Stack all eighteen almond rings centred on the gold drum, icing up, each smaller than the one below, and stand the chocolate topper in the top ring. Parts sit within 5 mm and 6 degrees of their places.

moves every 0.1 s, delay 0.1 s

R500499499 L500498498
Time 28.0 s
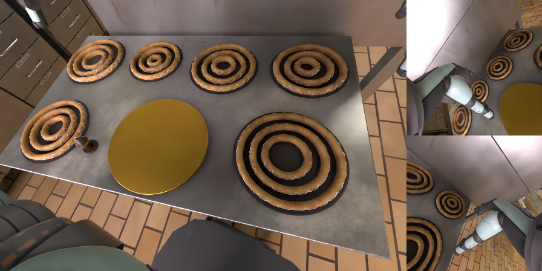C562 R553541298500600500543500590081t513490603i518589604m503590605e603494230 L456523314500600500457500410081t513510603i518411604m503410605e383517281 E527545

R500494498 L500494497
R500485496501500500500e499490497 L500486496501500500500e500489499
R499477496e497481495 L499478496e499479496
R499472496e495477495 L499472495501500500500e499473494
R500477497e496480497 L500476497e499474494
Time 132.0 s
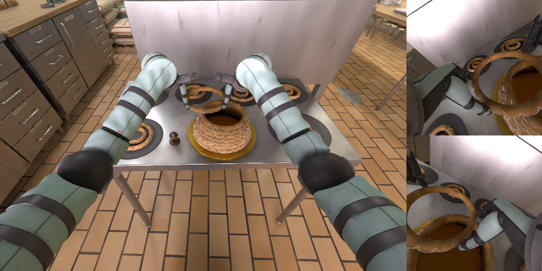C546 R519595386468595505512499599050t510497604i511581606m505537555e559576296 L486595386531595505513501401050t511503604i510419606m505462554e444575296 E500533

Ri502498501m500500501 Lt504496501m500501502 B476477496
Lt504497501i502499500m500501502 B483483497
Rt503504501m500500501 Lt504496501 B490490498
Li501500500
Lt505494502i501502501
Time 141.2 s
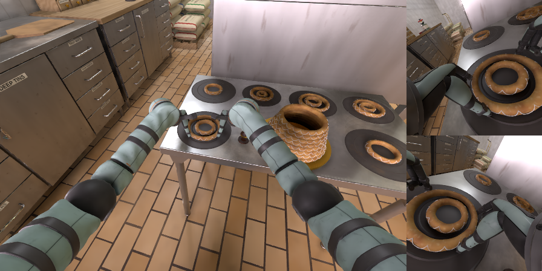C546 R516626382466594505512500599054t510494604i510585605m505537562e560591289 L486626382534594505513500401050t510504605i511419606m505463561e443590289 E500533

R498479498t504502500 L503479498m500500497
R498471498t504501500i503497501 L502471497
R498466498t503503501i502492502m500500499 L502466497
R498464498t502507502i501489502m500500497 L503464498m500500497
R498464498i501492502 L502464498
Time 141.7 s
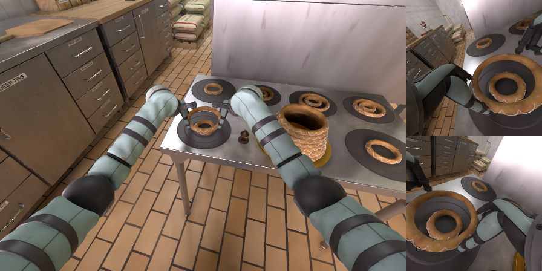C546 R516613382466594505512499599053t510494604i511584605m505537562e560588290 L486613382534594506513501401049t510503605i511419606m505463557e443588290 E500533

R498463498i502493502m500500497 L502463498
R498465498i503493502m500500497 L502464498i502504501m500500498e500483509
R498467498i503492502e500483508 L502467498
R498472498t504507502m500500497 L502473498
R498478498 L502478498
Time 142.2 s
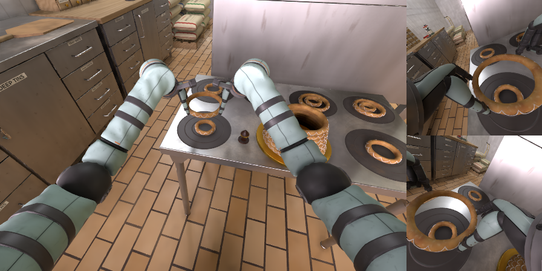C546 R516595382466594505512499599052t509496605i510583605m505537557e560582293 L486595382534594506513501401049t510503605i511420606m505463554e442581293 E500533

R498486498 L502486498
Rm500500498 L502493498
hold
L502497498
Rm500501498
B499497498
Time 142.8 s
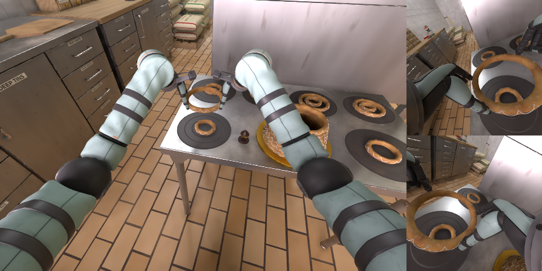C547 R516591382466594505512499599051t510496605i511583605m505537554e560579295 L486591382534594506513501401049t510503605i511420606m505463553e443579294 E500533

B498486491
B495472481
B492460472
B490450466
R502497497 B489444462
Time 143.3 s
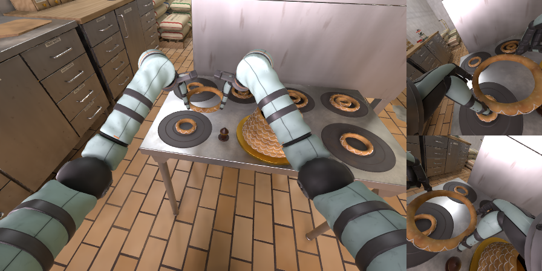C547 R518591382466594505512499599052t510496605i511583605m505538553e558579295 L488591381535594505513501401049t510503605i511420606m505463553e440578293 E500533

B489444461
B489448464
B491456469
B493466476
B496479485
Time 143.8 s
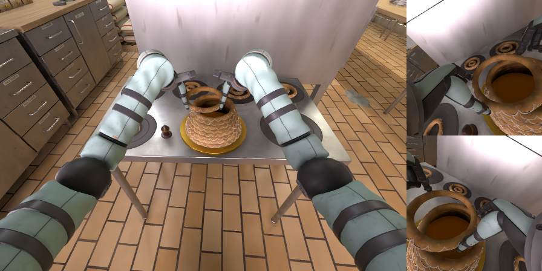C546 R516591382465594505512499599052t510496605i511583605m505538553e556579296 L486591382534594506513501401049t510502605i510420606m505463553e438579294 E500533

hold
hold
hold
hold
hold
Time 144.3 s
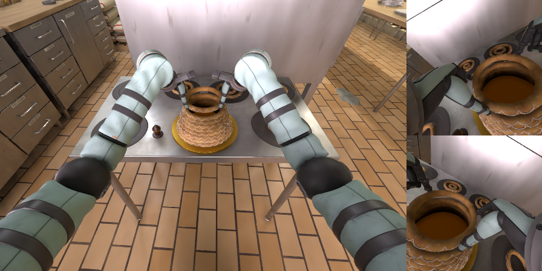C547 R517591382466594505512499599052t510496605i511583605m505538553e561578295 L487591382535594505513501401049t510502605i510420606m505463553e444579294 E500533

hold
hold
hold
R496501498 L500501498
R496504497 L500504497
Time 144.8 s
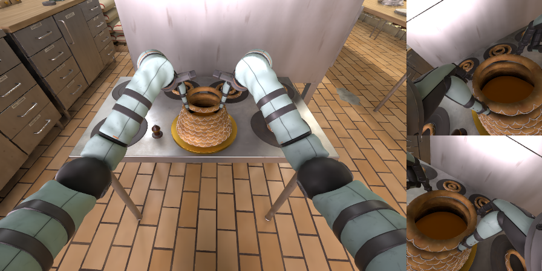C546 R516591382466594505512499599052t510496605i511583605m505538553e560579295 L486591382534594506513501401049t510502605i510419606m505463553e443579294 E500533

R497505497 L501505497
R498505498 L502505498
R498504498 L502504498
R498503498 L502503498
R498501498
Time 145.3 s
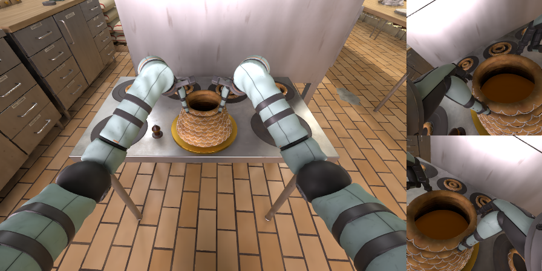C547 R516595382466594505512499599052t510496605i511583605m505538553e560580294 L486595382534594505513501401049t510502605i510419606m505463553e442581293 E500533

hold
hold
R504498498t502504501i501496501 L496498498t503495501i502503501m500499500
R510496498t499500500i499500500 L490497498t503500500i502499500m500500503
R509493498t499498499i499502499 L490494498t502507499i502492498m500500505
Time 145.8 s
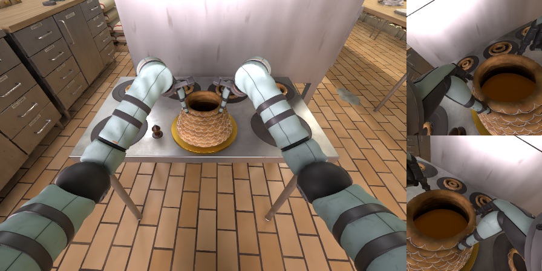C546 R517595382465594505512499599049t511498605i511581606m505538553e561581294 L485595381535594505513501401046t511500606i512421607m505463553e442581293 E500533

R506490498t500493498i500507498m500499502 L494489498t501511498i501490497m500500505
R503481498t502494498i502506498m500499506 L498480498m500500505
R501475498t502495499m500499507 L500475498m500500505
R500482499m500499506 L500482498i500496499
R500493499t501498500i501504499m500500504
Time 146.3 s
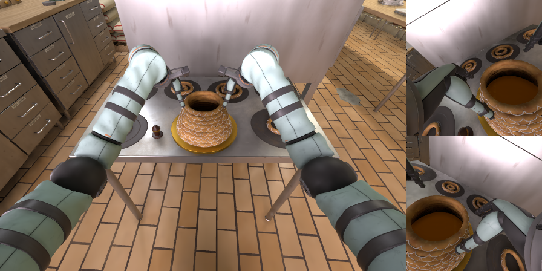C546 R519587382465594505512499599057t512491604i512585605m505536559e562578295 L483587381535594506513501401059t513510603i513415605m505463561e440579294 E500533

hold
hold
Rm500500501
hold
hold
hold
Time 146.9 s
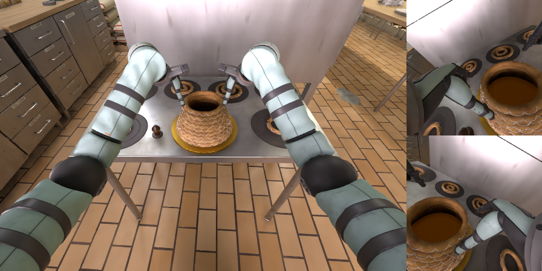C546 R519587382465594505512499599060t513490603i513589604m505536562e562577295 L482587381535594505513501401061t513511603i513412604m505463563e441578295 E500533

hold
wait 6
B503501498
B510505494
B519509488
B528514482
